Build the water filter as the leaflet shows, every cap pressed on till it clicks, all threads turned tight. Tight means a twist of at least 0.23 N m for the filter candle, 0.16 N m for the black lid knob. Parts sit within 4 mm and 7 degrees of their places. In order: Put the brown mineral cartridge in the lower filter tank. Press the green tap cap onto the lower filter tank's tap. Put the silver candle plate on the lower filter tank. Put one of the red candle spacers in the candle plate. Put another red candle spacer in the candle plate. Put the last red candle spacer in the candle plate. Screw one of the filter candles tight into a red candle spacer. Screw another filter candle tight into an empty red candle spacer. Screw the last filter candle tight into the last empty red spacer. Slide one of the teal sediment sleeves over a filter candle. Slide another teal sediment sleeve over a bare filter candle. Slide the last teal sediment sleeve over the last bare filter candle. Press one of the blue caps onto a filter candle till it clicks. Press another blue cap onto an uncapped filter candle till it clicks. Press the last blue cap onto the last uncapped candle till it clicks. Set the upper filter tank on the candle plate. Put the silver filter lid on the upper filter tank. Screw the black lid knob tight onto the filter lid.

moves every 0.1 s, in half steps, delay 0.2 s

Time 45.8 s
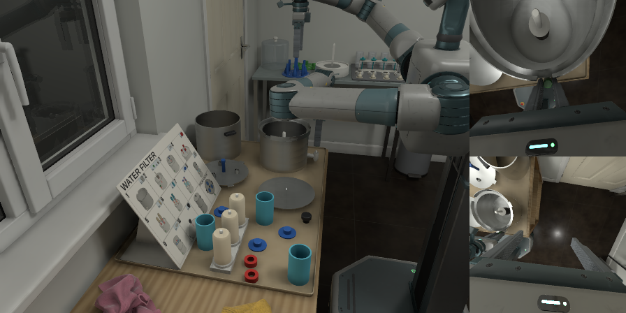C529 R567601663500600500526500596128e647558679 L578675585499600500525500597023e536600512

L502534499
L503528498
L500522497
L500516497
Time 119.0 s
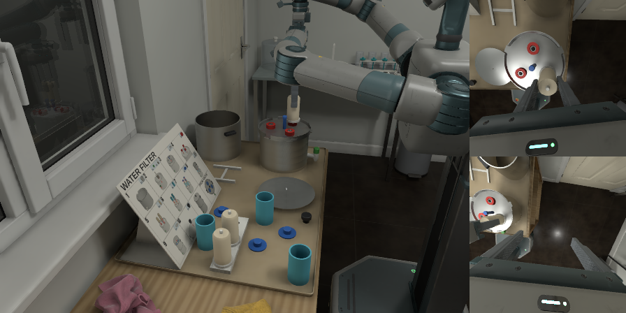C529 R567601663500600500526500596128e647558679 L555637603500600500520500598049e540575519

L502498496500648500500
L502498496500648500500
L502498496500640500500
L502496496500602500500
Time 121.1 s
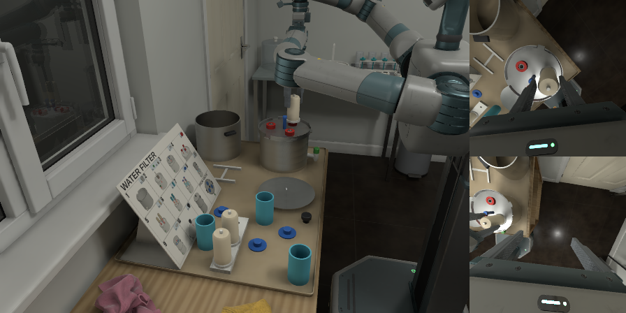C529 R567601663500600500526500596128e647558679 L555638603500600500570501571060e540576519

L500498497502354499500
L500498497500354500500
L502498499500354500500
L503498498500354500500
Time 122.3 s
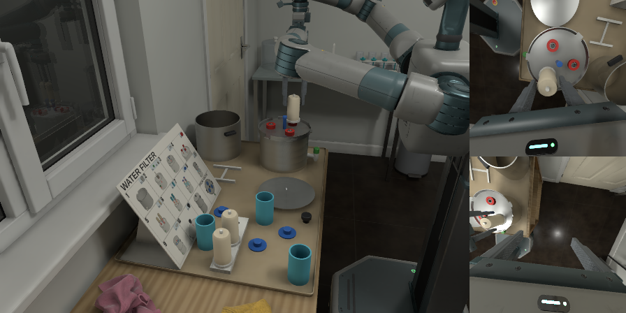C529 R567601663500600500526500596128e647558679 L555638603500600500401500484060e541569518

L503496498502354499500
L502498496500354500500
L500498497501378502500
L500498497501422502500
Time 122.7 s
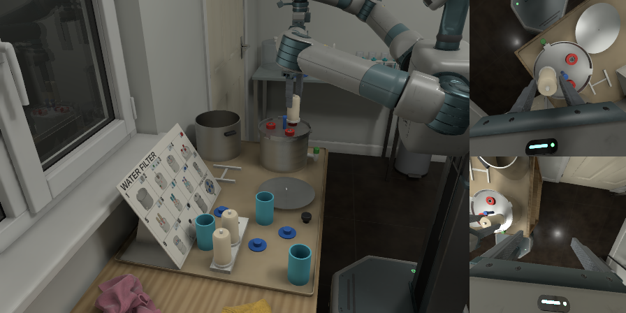C529 R567601663500600500526500596128e647558679 L555638603500600500446500416060e542565519

hold
hold
L502498496500498500484
hold
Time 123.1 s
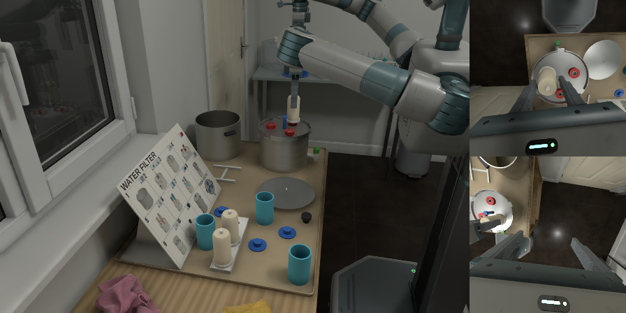C529 R567601663500600500526500596128e647558679 L555638603499600500487500401060e543562518

hold
hold
L502498496500526500494
L502498496500570500500
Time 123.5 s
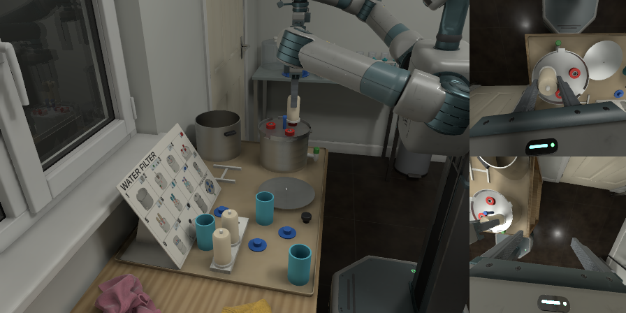C529 R567601663500600500526500596128e647558679 L555638603499600500488500401049e543562518

L502498496500612500500
L502498496500636500500
L501498494500644500500
L501498494498646501500
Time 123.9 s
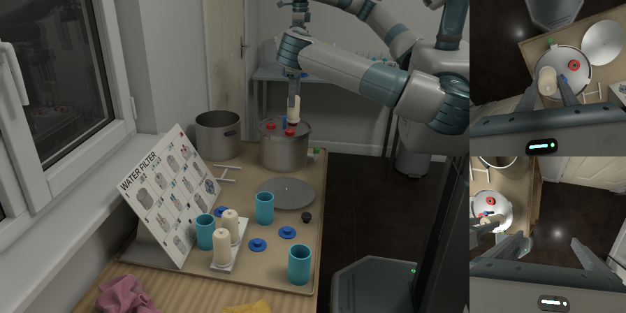C529 R567601663500600500526500596128e647558679 L555638603500600500450500414049e542564518

L501498494498648501500
L501498494498648501500
L501498494498648501500
L501498494498646501500
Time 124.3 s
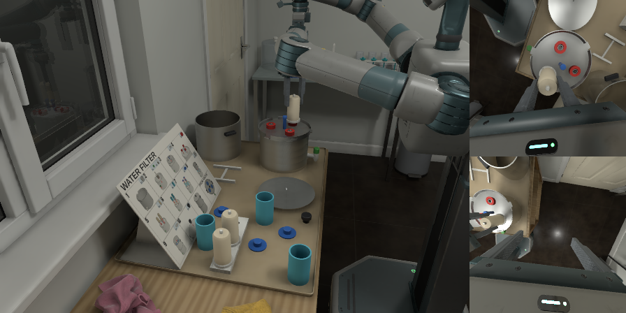C529 R567601663500600500526500596128e647558679 L555638603500600501402500479049e541568518

L501498494498646501500
L501498494498646501500
L501498494500648503500
L501498494500648503500
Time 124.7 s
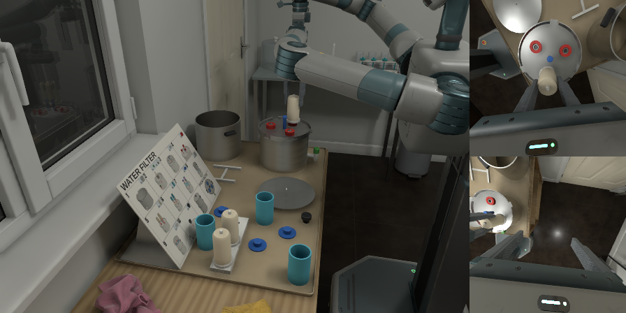C529 R567601663500600500526500596128e647558679 L555638603500600500419500558049e541571518

L501498494500648503500
L499498496500646503500
L499498496500646503500
L499498496501646502500
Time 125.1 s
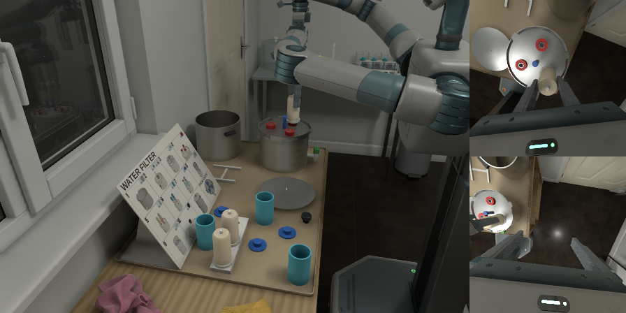C529 R567601663500600500526500596128e647558679 L555638603500600500489500599049e540574519

L499498496500648500500
L500498497500646500500
L502498496501646502500
L502498496501646502500
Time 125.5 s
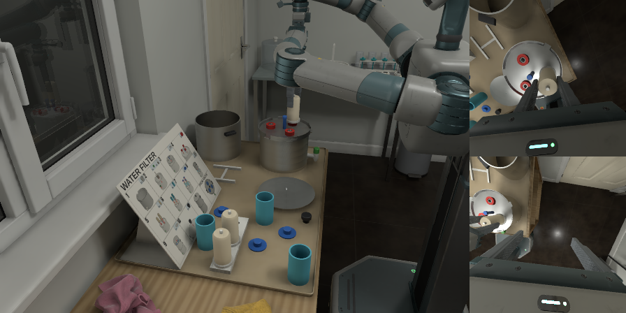C529 R567601663500600500526500596128e647558679 L555638603500600500567500574049e540576519

L502498496501622502500
L502498496500578500500
hold
hold
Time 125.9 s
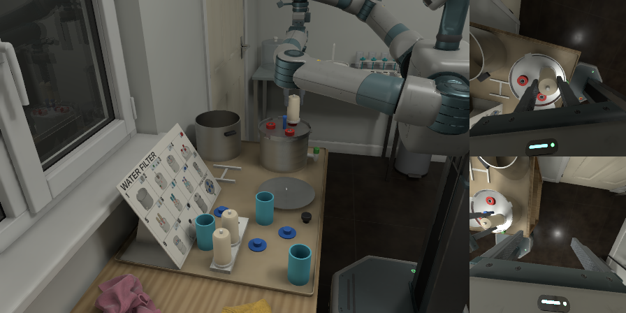C529 R567601663500600500526500596128e647558679 L555638603500600500600500507049e540578519

hold
hold
L502498496500500500511
hold
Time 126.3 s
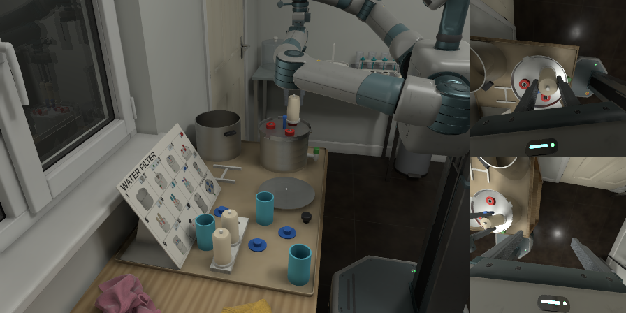C529 R567601663500600500526500596128e647558679 L555638603500600500600500497049e540578519

hold
L500498497
L500498497501492502500
L502498499501456502500
L500498497501414502500
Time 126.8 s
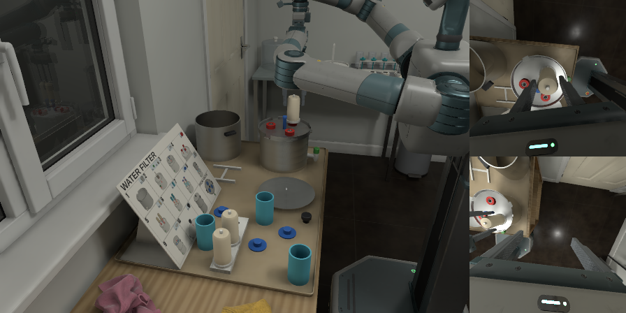C529 R567601663500600500526500596128e647558679 L555638603500600500600500497060e540578519

L502498496502382499500
L502496496502370499500
L503496498502366499500
L502496499500364500500
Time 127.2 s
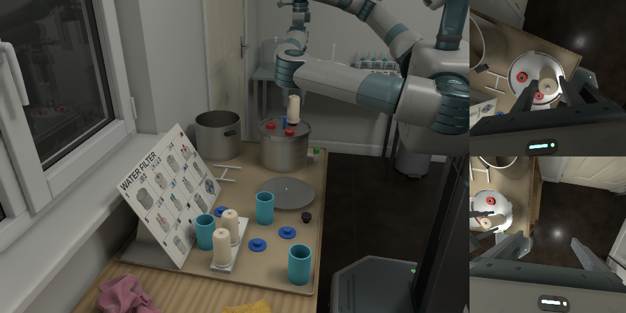C529 R567601663500600500526500596128e647558679 L555638603499600500594501535060e540577519

L502498499500364500500
L502498499500364500500
L502498496500364500500
L502498496502364499500
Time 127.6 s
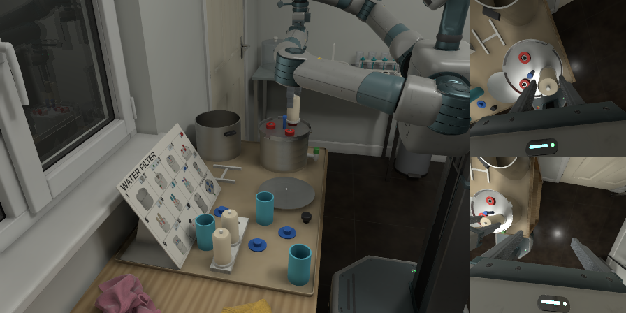C529 R567601663500600500526500596128e647558679 L555638603500600500543500590060e540576519

L502498496503364500500
L503498498501364502500
L500498497500364500500
L502498499500362500500
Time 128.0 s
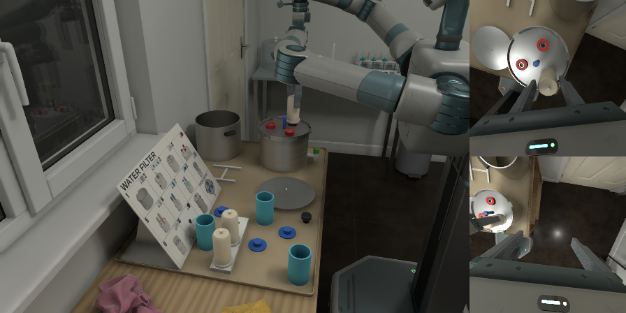C529 R567601663500600500526500596128e647558679 L555638603500600500467500594060e540574519

L500498497502362499500
L503498498503364500500
L502498496501364502500
L502498496500364500500
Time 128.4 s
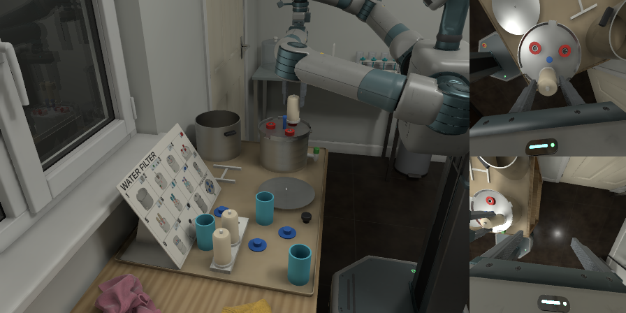C529 R567601663500600500526500596128e647558679 L555638603500600500410500543060e541572519

L502498499500364500500
L502498499502364499500
L500498497500364500500
L502496496500370500500
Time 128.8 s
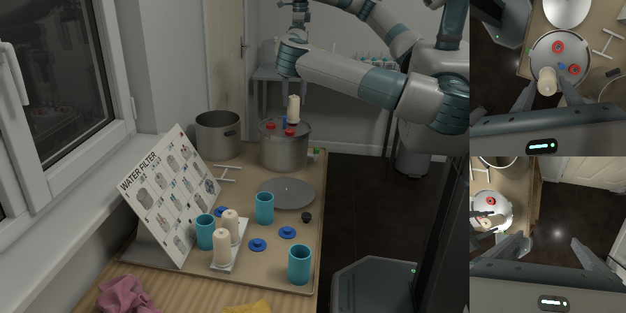C529 R567601663500600500526500596128e647558679 L555638603500600500405500467060e541569519

L502496496500406500500
hold
hold
L503498498501496502483
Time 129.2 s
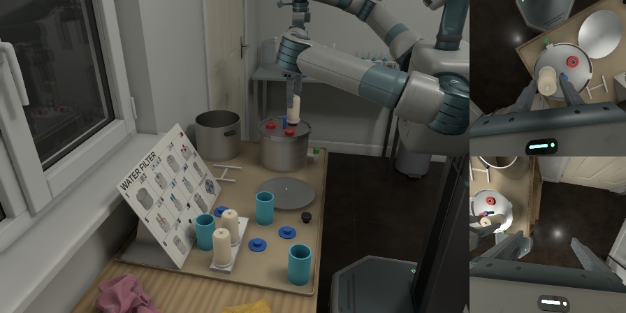C529 R567601663500600500526500596128e647558679 L555638603500600500451500413060e542566519

hold
L502498496
hold
L502498496500508500493
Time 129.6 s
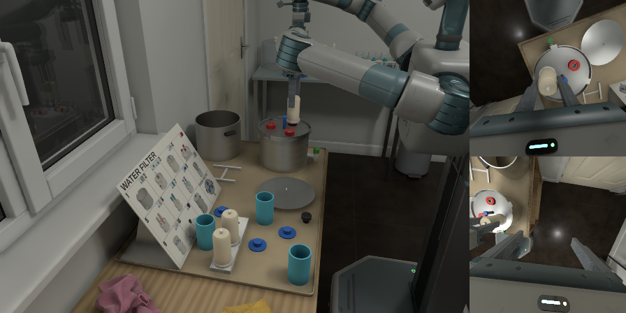C529 R567601663500600500526500596128e647558679 L555638603500600500458500409049e542565518

L502498496500546500500
L502498496500590500500
L502498496500622500500
L502498496500636500500
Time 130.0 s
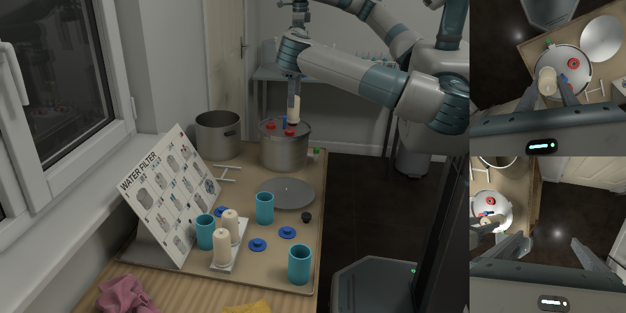C529 R567601663500600500526500596128e647558679 L555638603500600500447500415049e542566519

L501498494500640500500
L501498494500642500500
L501498494500642500500
L502498496500640500500
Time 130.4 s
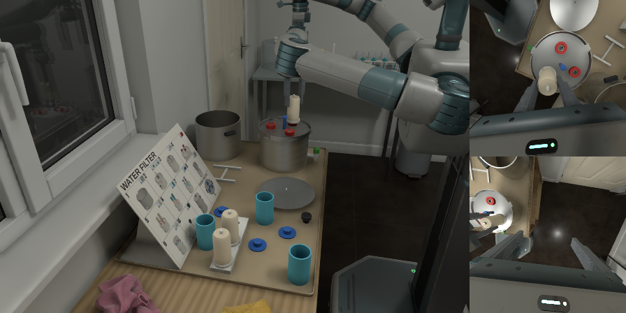C529 R567601663500600500526500596128e647558679 L555638603500600500403500476049e541569518

L502498496500640500500
L502498496500642500500
L502498496500642500500
L502498496500642500500
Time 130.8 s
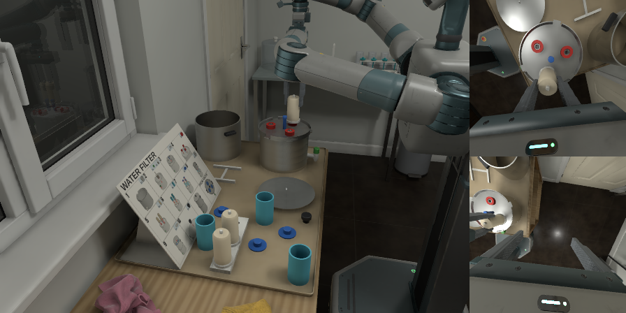C529 R567601663500600500526500596128e647558679 L555638603500600500415500553049e541572518

L501498494498642501500
L501498494498642501500
L501498494498642501500
L501498494498640501500
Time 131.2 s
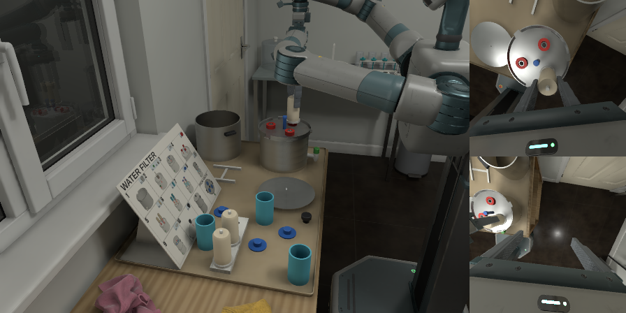C529 R567601663500600500526500596128e647558679 L555638603500600500481500598049e540575519

L502498496498640501500
L502498496500642500500
L502498496500642500500
L502498496501634502500
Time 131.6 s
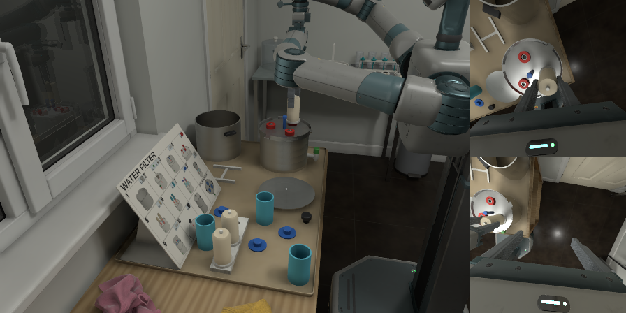C529 R567601663500600500526500596128e647558679 L555638603500600500558500582049e540577519

L502498496501596502500
L502498496501554502500
hold
hold
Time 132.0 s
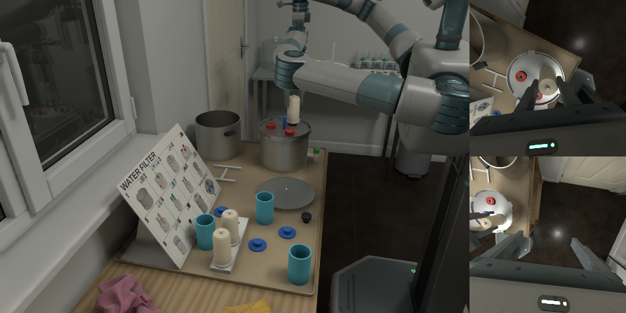C529 R567601663500600500526500596128e647558679 L555638603500600500596500527049e540578519

hold
hold
L499498496498502501511
hold
hold
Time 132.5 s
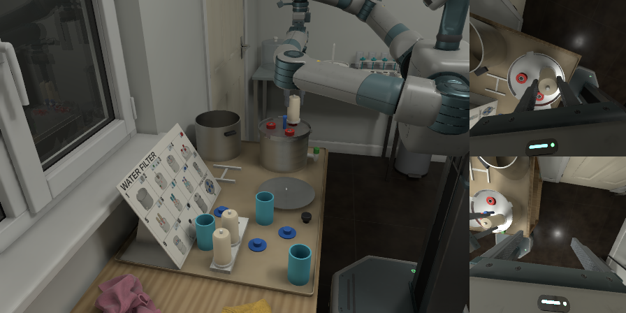C529 R567601663500600500526500596128e647558679 L555638603500600501597500523049e540578519

hold
L503490498
L502474496
L502448496
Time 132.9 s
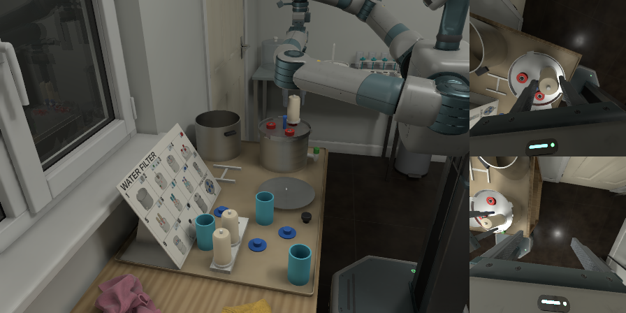C529 R567601663500600500526500596128e647558679 L555638603500600500598500522060e540578519

L500420493
L494408482
L486416463500498500500
L472438433500490500506
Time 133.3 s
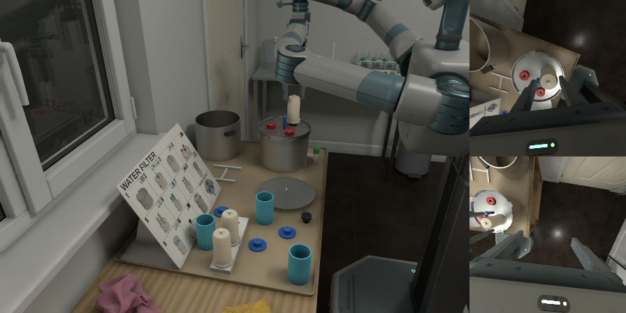C529 R567601663500600500526500596128e647558679 L555629602499600500598501522060e541574519

L456464403500482500500
L445490381502470499500
L440510372502458499500
L440522369499446498500
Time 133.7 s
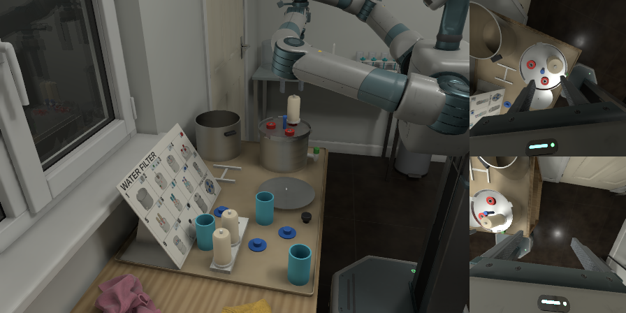C529 R567601663500600500526500596128e647558679 L550620592499600500596501528066e537568511

L440530369499436498500
L440532369499430498500e466516373
L440536369499428498500
L442536368499428498500
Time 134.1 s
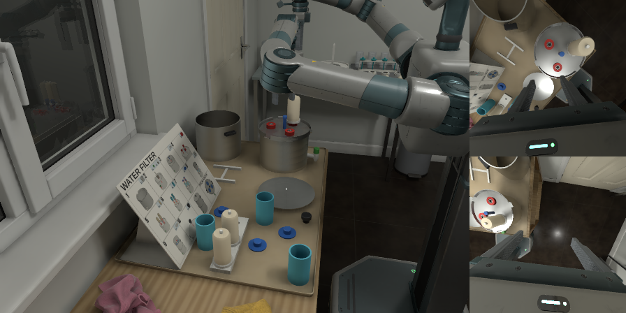C529 R567601663500600500526500596128e647558679 L539624570500600501583500556066e528570490

L440536369500428500500
L440536369500426500500
L440534369500426500500
L442534371499426498500
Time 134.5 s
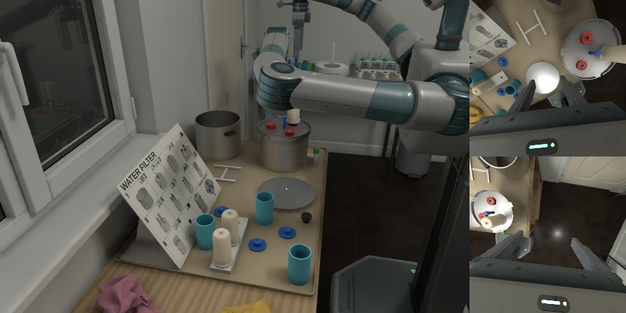C529 R567601663500600500526500596128e647558679 L529630549500600501553500585066e524573467

L442534371499428498500
L442536371497428500500e517522384
L440536369498428501500e524516386
L440536369498428501500
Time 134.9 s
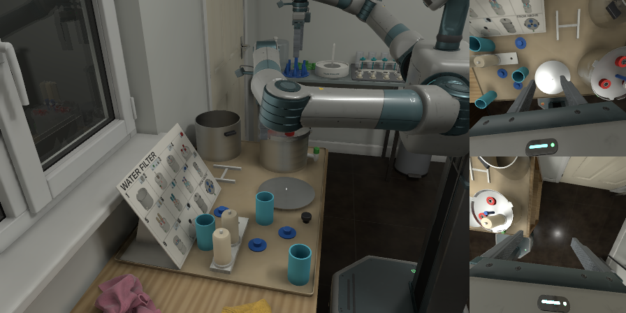C529 R567601663500600500526500596128e647558679 L519636528500600501513499599066e525577446

L440536369500428500500
L439534371500428500500
L440534369500428500500
L440536369500430500500
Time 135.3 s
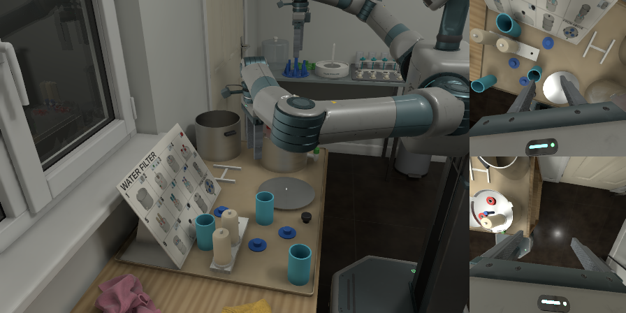C529 R567601663500600500526500596128e647559679 L509642507500600500472500596066e529581426

L440536369500436500500
L442538375498448501500e540520427
L443540380498460501500e535514440
L451544396498474501500
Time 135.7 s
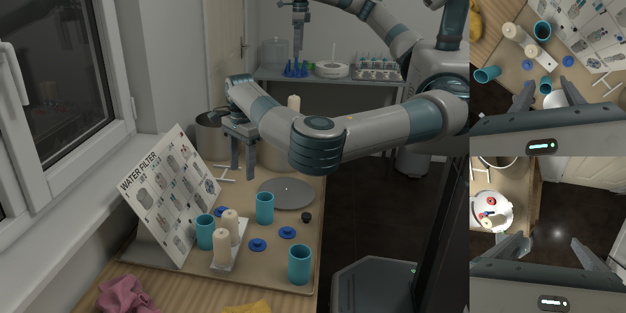C529 R567601663500600500526500596128e647559679 L499648485500600501437500578066e536585411

L464550420500484500500
L477548447
L488540471
L496526488
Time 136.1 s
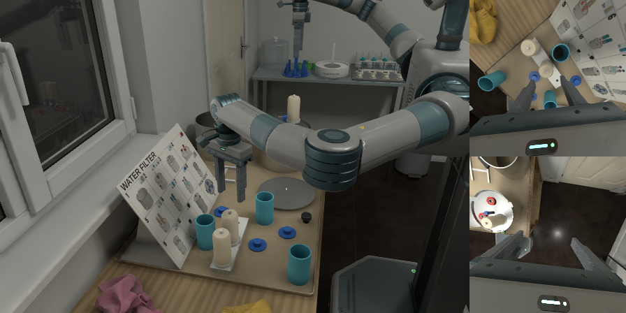C529 R567601663500600500526500596128e647558679 L491656469501600500426500567066e542588401

hold
L502504499
hold
hold
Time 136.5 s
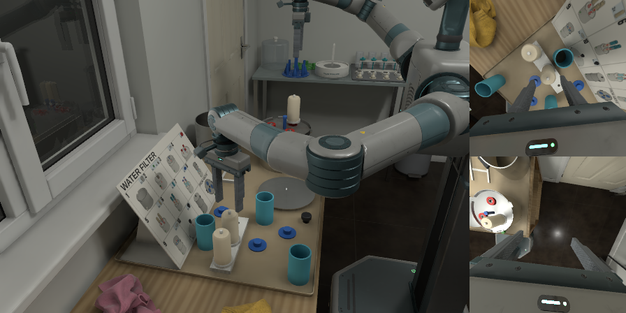C529 R567601663500600500526500596128e647558679 L490661467500600500425500567066e543590400

hold
hold
L503498500
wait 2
L501512502
L502524503
L502540503
L503550500
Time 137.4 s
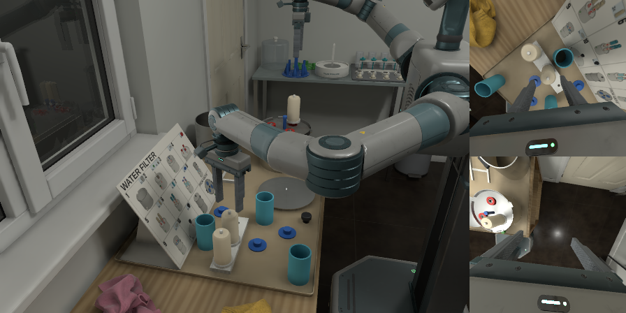C529 R567601663500600500526500596128e647558679 L490661467500600500425500567066e543591400

L502554499
L502552499
L502546499
L502538499
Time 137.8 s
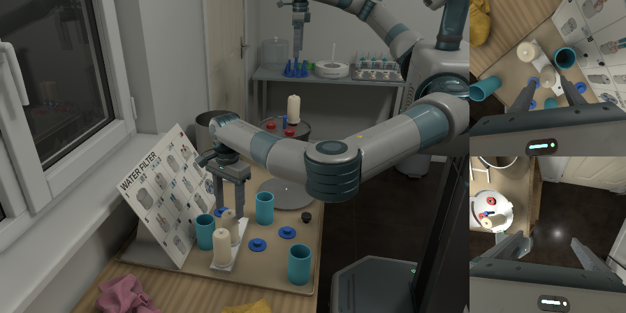C529 R567601663500600500526500596128e647558679 L490669467500600500425500567066e542594400

L503526500
L503516500
L502508499
hold
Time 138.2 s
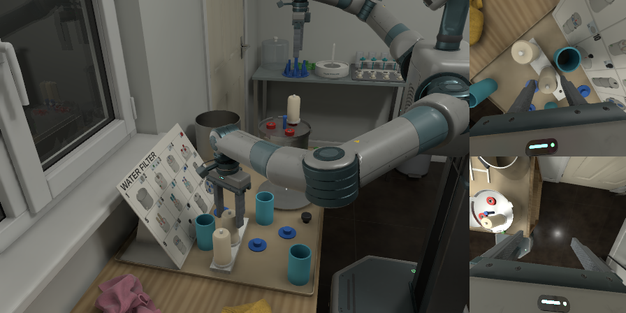C529 R567601663500600500526500596128e647558679 L490676467500600500425500567066e542597401

L502500499
L502498499500500500475
hold
hold
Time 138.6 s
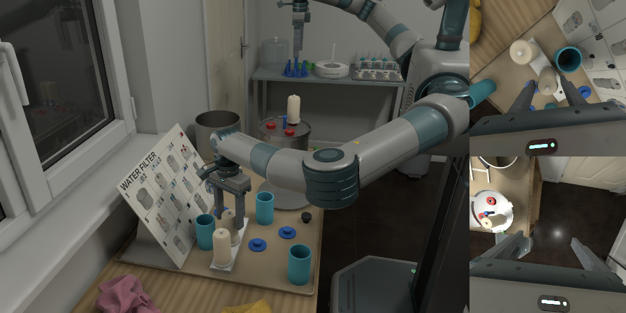C529 R567601663500600500526500596128e647558679 L490677467500600500425500567066e542598401

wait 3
L502484499
L502466499
L503436500
L505414506
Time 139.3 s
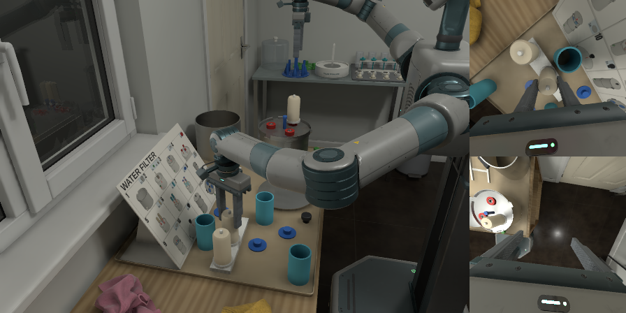C529 R567601663500600500526500596128e647558679 L490676467500600500425500567049e542598401

L511406527500494500500e488456514
L520412553500486500500
L530428585500468500500
L538442609500450500500
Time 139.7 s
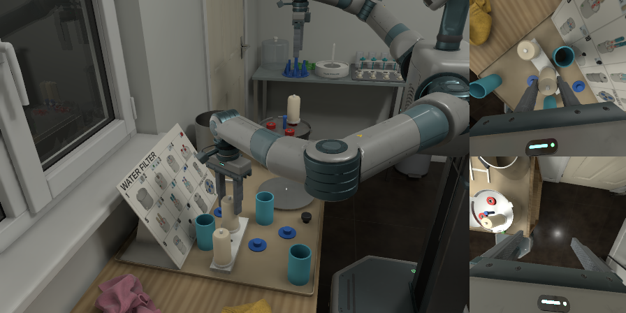C529 R567601663500600500526500596128e647558679 L491664469500600500424500565049e542593401

L541454620500430500500
L541462617500414500500
L539466611500406500500
L539468606501402502500e465478580
